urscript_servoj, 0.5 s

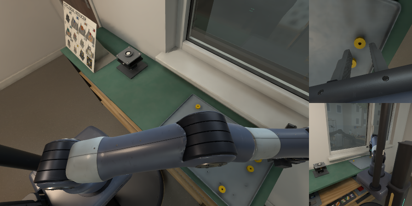R joints 41 77 29 0 74 -74, 558 -438 57, 0 0 -100, 54 -84 0, 35. Torso joints 557. Base. Camera 207 -235 691, 32 40 -86, 70 -71 -7
servoj([0.7208, 1.3432, 0.5104, -0.0020, 1.2894, -1.2956])
rq_move(175)
set_torso([0.557])
set_base([0.000, 0.000, 0.0000])

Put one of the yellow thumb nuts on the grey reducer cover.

servoj([0.7176, 1.3381, 0.5222, -0.0035, 1.2800, -1.2909])
set_base([0.000, 0.000, -0.0001])
